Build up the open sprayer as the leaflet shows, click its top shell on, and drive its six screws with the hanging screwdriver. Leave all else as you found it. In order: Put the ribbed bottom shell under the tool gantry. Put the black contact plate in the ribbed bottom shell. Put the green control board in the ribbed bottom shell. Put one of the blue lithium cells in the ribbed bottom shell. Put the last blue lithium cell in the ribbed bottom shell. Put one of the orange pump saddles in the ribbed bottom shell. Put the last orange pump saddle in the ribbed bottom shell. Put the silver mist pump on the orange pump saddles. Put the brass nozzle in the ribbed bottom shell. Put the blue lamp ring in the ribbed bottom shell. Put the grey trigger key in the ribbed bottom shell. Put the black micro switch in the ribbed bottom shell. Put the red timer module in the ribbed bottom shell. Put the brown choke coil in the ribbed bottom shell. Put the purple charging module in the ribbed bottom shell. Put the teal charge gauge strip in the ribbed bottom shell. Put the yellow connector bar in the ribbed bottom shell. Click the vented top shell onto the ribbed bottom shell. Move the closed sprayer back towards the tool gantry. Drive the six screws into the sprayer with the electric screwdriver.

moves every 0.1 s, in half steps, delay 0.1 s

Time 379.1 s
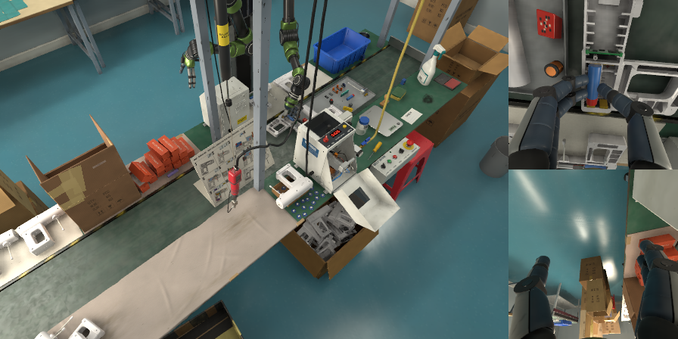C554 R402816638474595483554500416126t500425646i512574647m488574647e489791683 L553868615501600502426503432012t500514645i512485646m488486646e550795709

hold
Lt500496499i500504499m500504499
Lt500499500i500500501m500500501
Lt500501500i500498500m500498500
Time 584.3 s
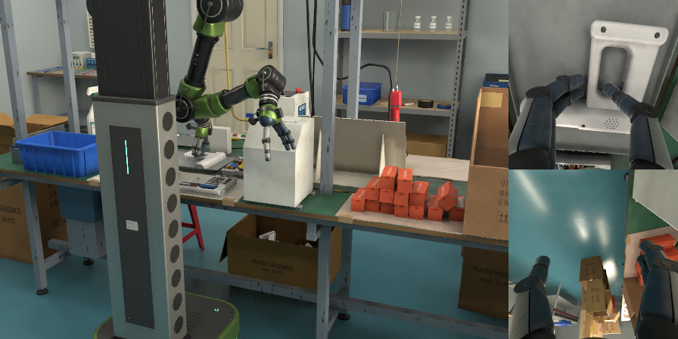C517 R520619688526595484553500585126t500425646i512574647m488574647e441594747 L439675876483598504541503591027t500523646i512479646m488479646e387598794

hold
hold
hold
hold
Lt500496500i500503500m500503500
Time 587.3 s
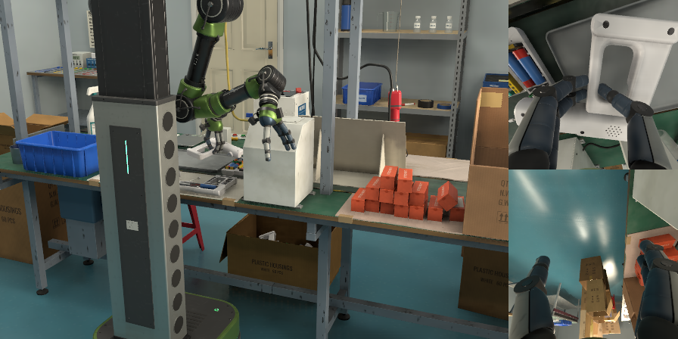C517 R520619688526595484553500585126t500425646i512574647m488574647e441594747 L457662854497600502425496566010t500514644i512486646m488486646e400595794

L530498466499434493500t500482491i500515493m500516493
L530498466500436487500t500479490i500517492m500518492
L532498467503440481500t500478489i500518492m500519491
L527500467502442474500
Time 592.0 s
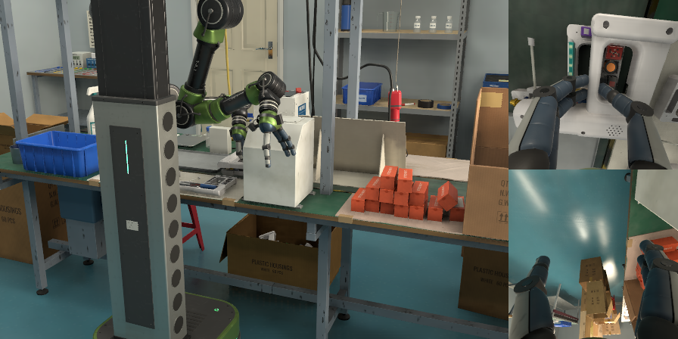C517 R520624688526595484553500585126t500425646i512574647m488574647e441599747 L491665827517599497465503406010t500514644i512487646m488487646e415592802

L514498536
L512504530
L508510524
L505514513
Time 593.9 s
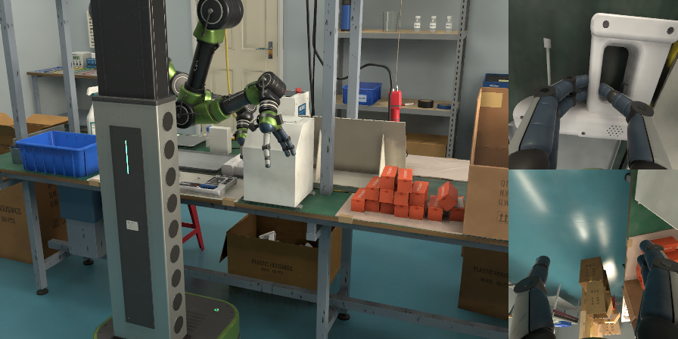C517 R520624688526595484553500585126t500425646i512574647m488574647e441599747 L494671835515599498464503407010t500514644i512487645m488487645e425583810

L498492499
L498488499
Lt500481491i500516493m500517492
Lt500479490i500518492m500519491
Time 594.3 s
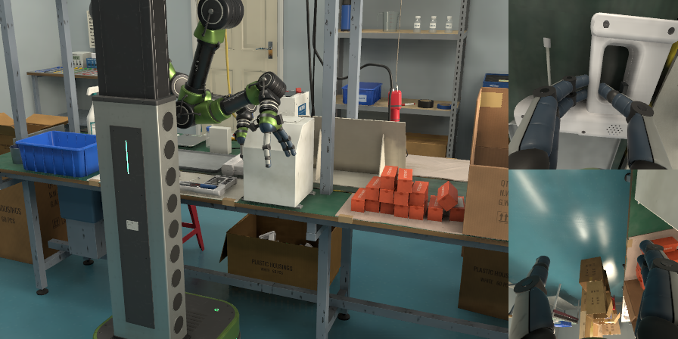C517 R520624688526595484553500585126t500425646i512574647m488574647e441599747 L494671835515599498464503407010t500514644i512487645m488487646e424584810

hold
hold
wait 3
L499498502
L501498507
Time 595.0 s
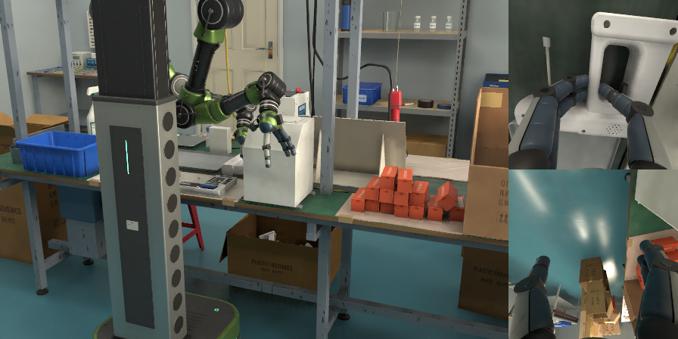C517 R520624688526595484553500585126t500425646i512574647m488574647e441599748 L494670835515599498464503407010t500514644i512487645m488487646e424584809

L502500510
L504502511
L501504507
hold
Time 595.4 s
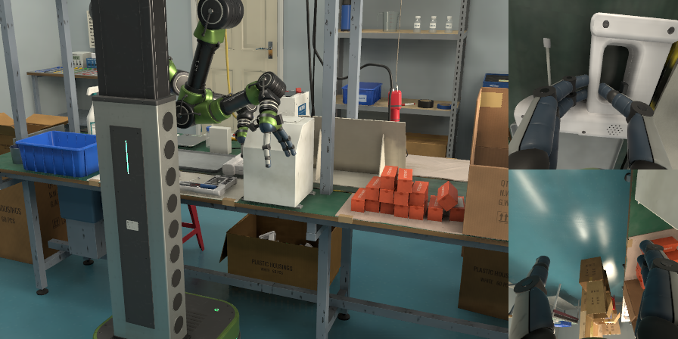C517 R520624688526595484553500585126t500425646i512574647m488574647e441599748 L495671837515599497464503407010t500514644i512487645m488487646e426582811

L497500501
L498500499t500484493i500514494m500515493
Lt500486495i500512495m500513494
hold
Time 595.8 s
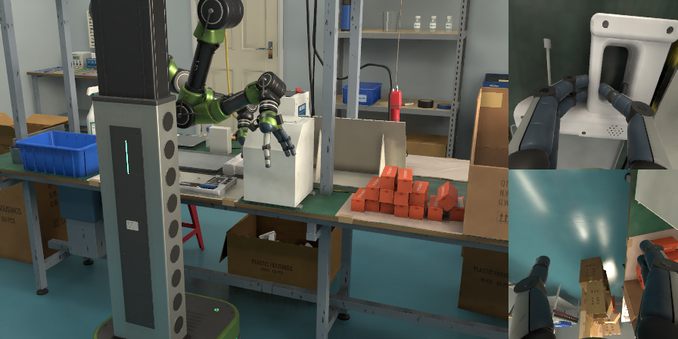C517 R520624688526595484553500585126t500425646i512574647m488574647e441599747 L495671837515599498464503407010t500515645i512487645m488487645e427580812

hold
Lt500484493i500513495m500514494
Lt500492497i500506498m500507497
Lt500501500i500499500m500499500
Lt500502500i500498500m500498500
Lt500503500i500497500m500497500
Lt500504500i500497500m500497500
Lt500505500i500495500m500495500
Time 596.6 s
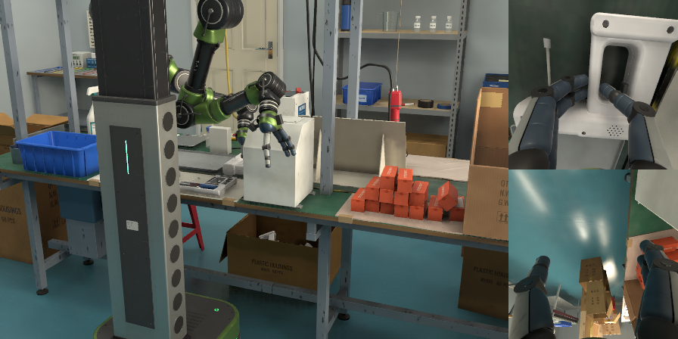C517 R520624688526595484553500585126t500425646i512574647m488574647e441599747 L495672837515599498464503407016t500518645i512484646m488484646e427580812

Li500495501m500495501
Lt500503501m500496501
Lm500497501
Li500498500
L498494499
L496488498i500499500
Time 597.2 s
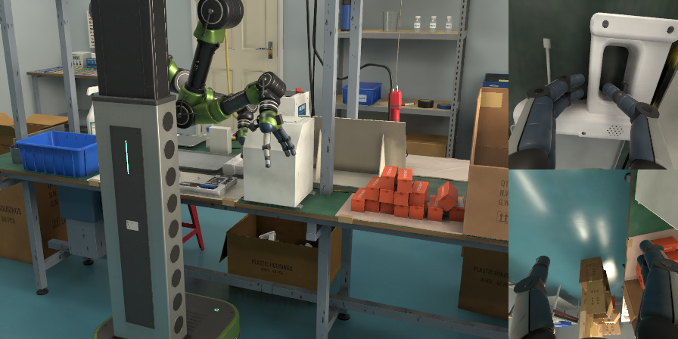C517 R520624688526595484553500585126t500425646i512574647m488574647e441599748 L495672837515599498464503407027t500523646i512479646m488479647e427580812

L496478498
L498472499
L498468499
L498468499
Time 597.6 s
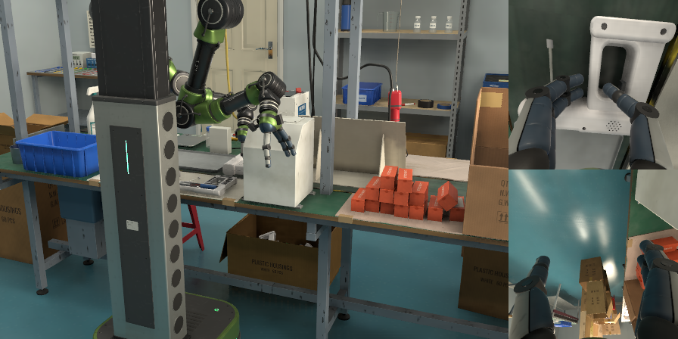C517 R520624688526595484553500585126t500425646i512574647m488574647e441599748 L495669837515599498464503407028t500523646i512478646m488478647e425582811

L496476498
L498484499
hold
hold
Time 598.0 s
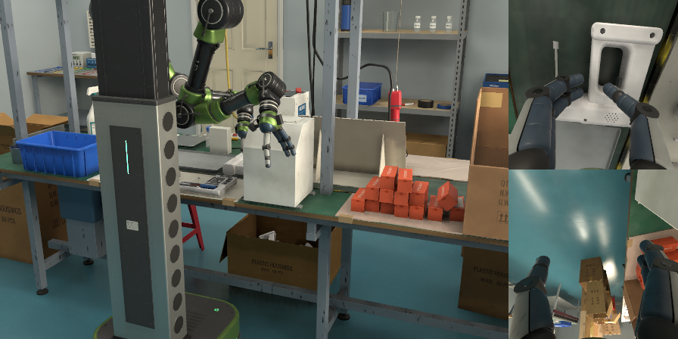C517 R520624688526595484553500585126t500425646i512574647m488574647e441599747 L495664837515599498464503407028t500523646i512478646m488478647e423584810

hold
L497492501504520497500t500505500i500496500m500495500
L499484502506542496500t500513500i500487500m500487500
L502480505509558495500t500521500i500479500m500479500
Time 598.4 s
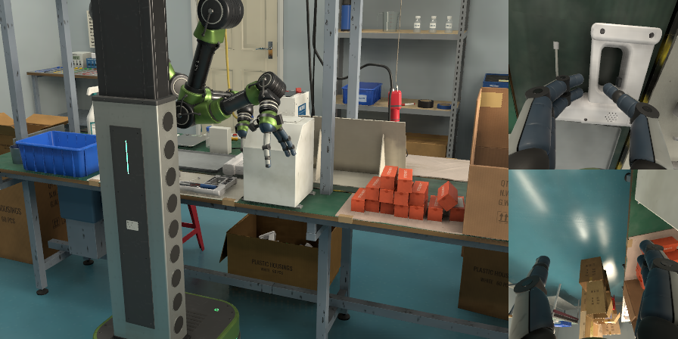C517 R520624688526595484553500585126t500425646i512574647m488574647e441599747 L495664837516599498462504408030t500524646i512477646m488477647e424584810

L503482508509562495500t500525500i500475500m500475500
L504486511509564495500t500526500i500473500m500473500
L503490512509564495500t500520499i500479499m500479499
L503492512511564496500t500512499i500487499
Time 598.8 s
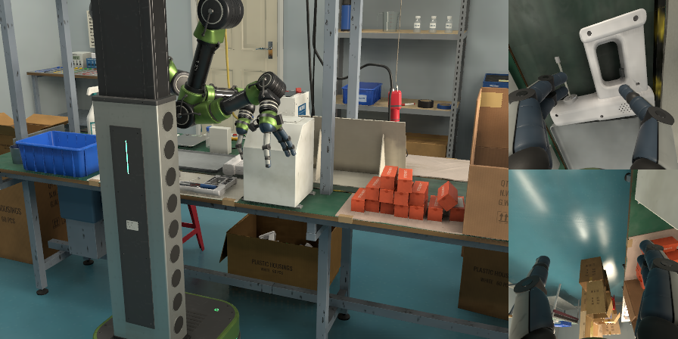C517 R520624688526595484553500585126t500425646i512574647m488574647e441599747 L496661839518598497432510428084t500551646i512450647m488450648e427581810

L503494512511562496500
L501496507511562496500i500498500m500498500
L499496502512562495500
L496496494512564495500
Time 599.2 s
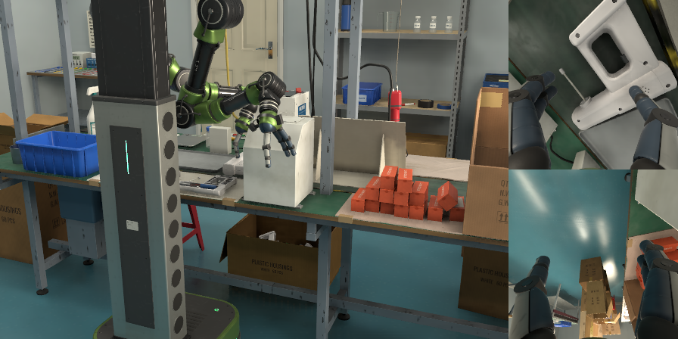C517 R520624688526595484553500585126t500425646i512574647m488574647e441599748 L497660841519598495408516464108t500563645i512438646m488438647e430580809

L494496490512562495500
L492498485512562495500
L492498485512562493500
L492500485512562493500
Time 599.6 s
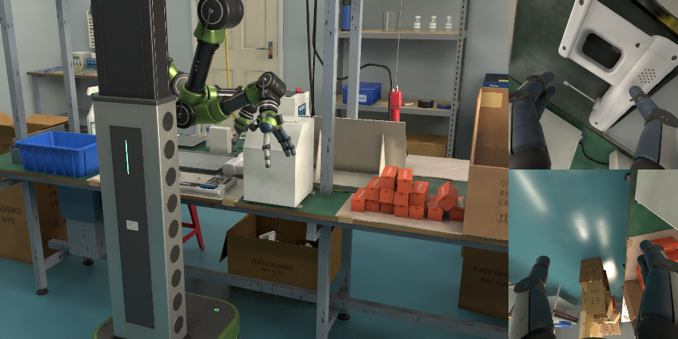C517 R520624688526595484553500585126t500425646i512574647m488574647e441599747 L496660840521598494402521502108t500563645i512437646m488438647e426585803

L491498487514562494500
L491498487514562494500
L491498487514562494500
L492498485512562493500
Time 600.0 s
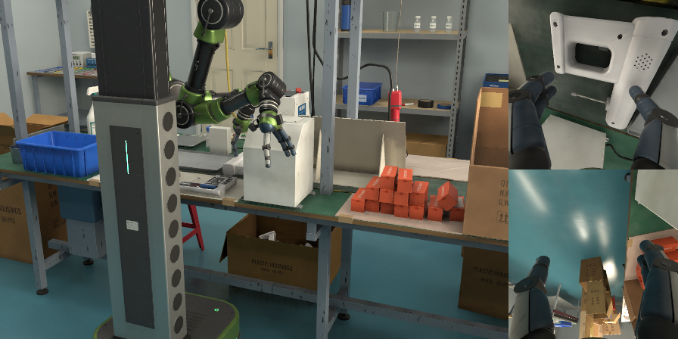C517 R520624688526595484553500585126t500425646i512574647m488574647e441599747 L495660838522597493409523536108t500563645i512437646m488438647e421590799

L493498488512562493500
L493500488513562491500
L492500485515562492500
L490500484515562492500
